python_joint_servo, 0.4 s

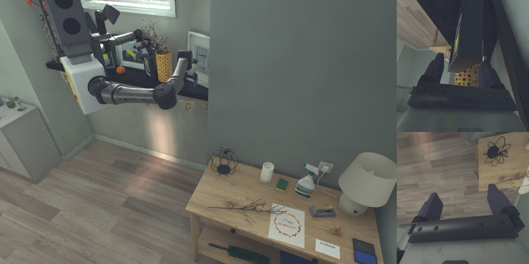R joints 99 57 -81 101 -83 98 9, 527 -316 693, 11 7 -99, 59 -81 0, 94. L joints 91 58 -87 50 -61 91 93, 597 529 603, 9 -50 -86, 98 19 0, 72. Torso joints 674. Base. Camera -175 -1508 1380, 43 66 -62, 84 -55 0
right.servo_j([1.734, 0.990, -1.417, 1.760, -1.449, 1.711, 0.165])
right.gripper.move(0.094)
left.servo_j([1.583, 1.016, -1.520, 0.867, -1.072, 1.596, 1.628])
left.gripper.move(0.072)
torso.move(0.674)
base.move(0.000, 0.000, 0.000)

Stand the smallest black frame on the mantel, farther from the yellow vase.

left.servo_j([1.541, 1.013, -1.520, 0.905, -1.068, 1.539, 1.644])
